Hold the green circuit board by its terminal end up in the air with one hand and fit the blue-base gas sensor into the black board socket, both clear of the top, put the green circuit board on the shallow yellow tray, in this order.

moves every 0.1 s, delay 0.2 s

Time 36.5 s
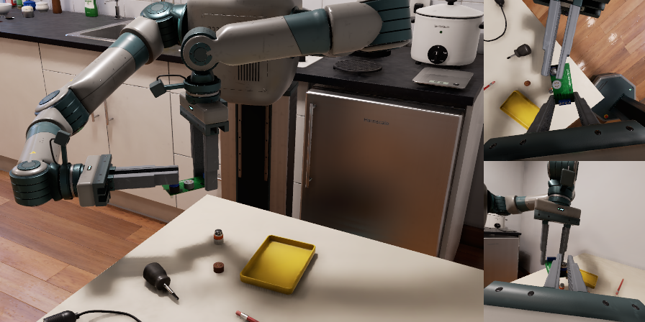C524 R471608478599499511511501401015e393604556 L483618489500600500454500589047e566540502

R500497502
hold
hold
R501498502500500500529
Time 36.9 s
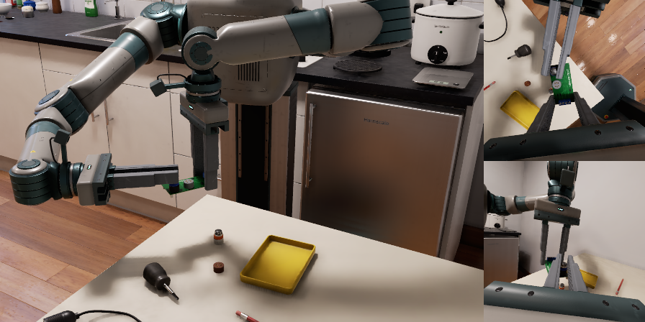C524 R471608478599499511511501401015e393603556 L483618489499600500454500589047e567540502

hold
hold
R500499501
R497499501
R491499500
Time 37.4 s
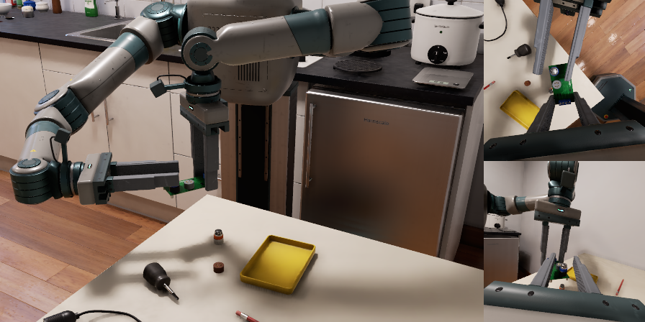C524 R471608478599499511511501401044e392603556 L483618488500600500454500589047e566540502

R483499499
R475499498
R470499498 L503500500500498500500
R468499498 L508501497500496500500
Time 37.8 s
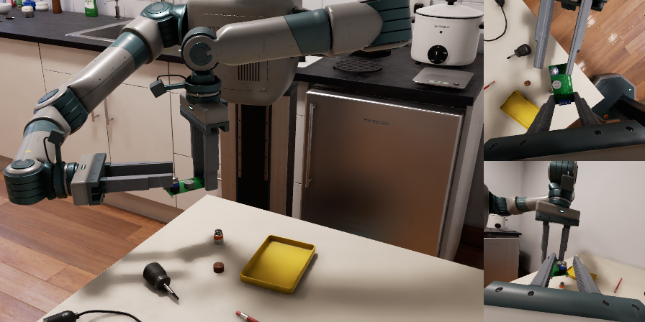C524 R468608478599499511511501401044e392603556 L483618488500600500454500589047e566540502

R471499498 L516504492500491500500
R477499499 L524507488500487500500
R486499500 L530509484500484500500
R493498501 L535510482500481500500e526506503
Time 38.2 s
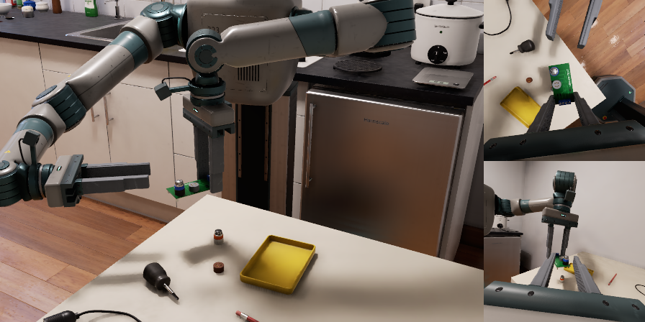C524 R457608477599499511511501401044e392600555 L485619487500600500450500587047e568541502

L537511480500480500500e527506504
L539511479499479500500
L538511479499479500500
L537512480499479500500
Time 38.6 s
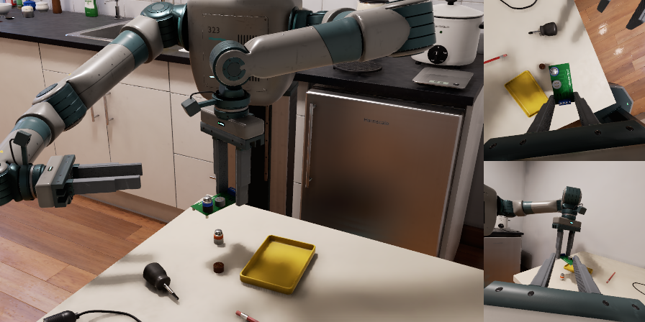C524 R453608476599499511511501401044e392599554 L496623481500600501433499574047e578543503

L535512481500479500500
L533513483500480500500
L532515484500484500500
L531519484499490500500e517511504
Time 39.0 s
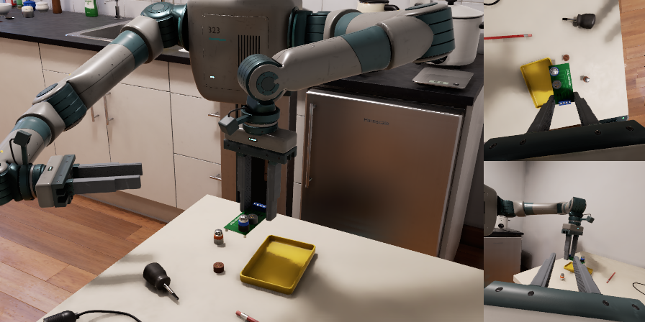C524 R453608476599499511511501401044e392599554 L509627473499600500416499554047e588546505

L527520486
L520518490
L512513494
hold
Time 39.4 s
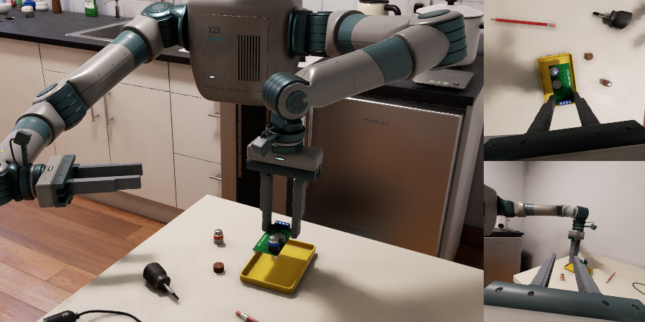C524 R454608476599499511511501401044e392599554 L521635466499600500409499541047e594549506

L502501500
hold
R500499503
hold
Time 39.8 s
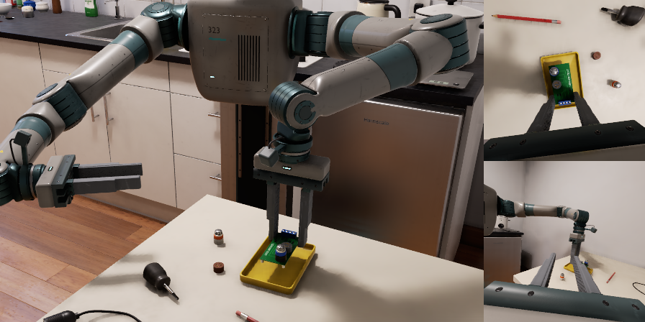C524 R453608476599499511511501401044e392599554 L523637465499600499409500541047e596551507

hold
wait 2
L498498501
hold
hold
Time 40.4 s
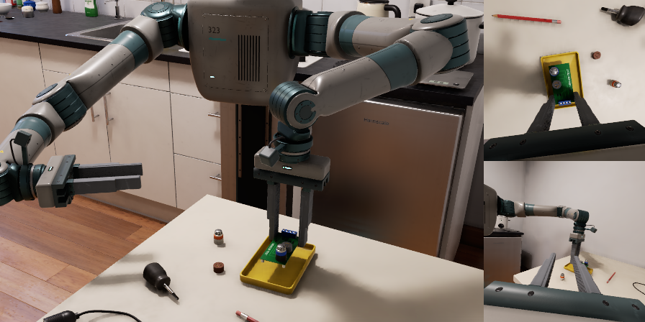C524 R454608476599499511511501401044e392599554 L523637465499600499409500541047e596551507

hold
hold
L500506502
L500512502
L501516503
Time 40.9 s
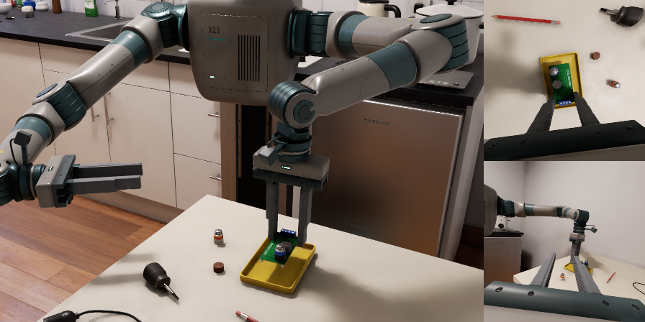C524 R453608476599499511511501401044e392599554 L522637465499600499409500541047e596551506

L500514502
L500512502
L500509501
L500505501
